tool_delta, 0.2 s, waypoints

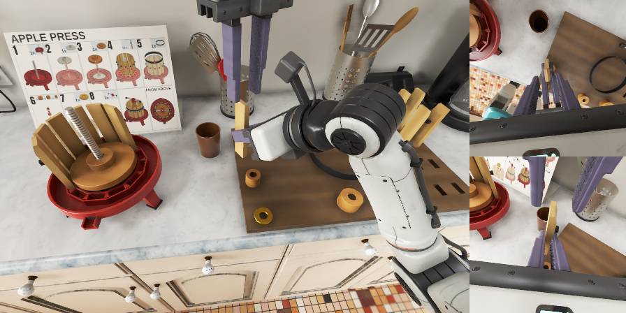R 15 301 351, -47 61 64, 81 0 59, 11. L 17 196 350, 0 100 0, 80 0 60, 36. Base. Head 1 46. Camera 456, 0 72 69, 100 0 0

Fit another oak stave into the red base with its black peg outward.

R502501497500500500489 L500500500500500500500 B500500500 E500499
